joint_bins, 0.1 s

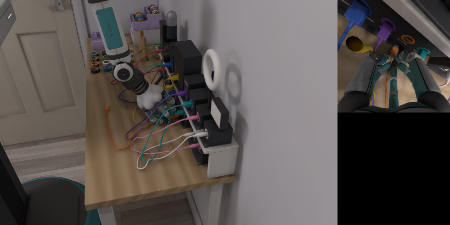R joints 5 67 104 -3 -25 108, 640 -49 24, 56 -3 -83, -31 -94 -17, 22, tips 0 -19 147, 18 -6 147, 10 16 146, -12 15 147, -18 -6 146. Torso joints 820. Base. Camera 470 -896 682, 16 78 -60, 98 -22 -2

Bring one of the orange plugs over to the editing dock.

128 129 127 128 128 128 37 128 128 128 128 128 128 128 128 128 128 128 128 128 128 128 128 128 128 128
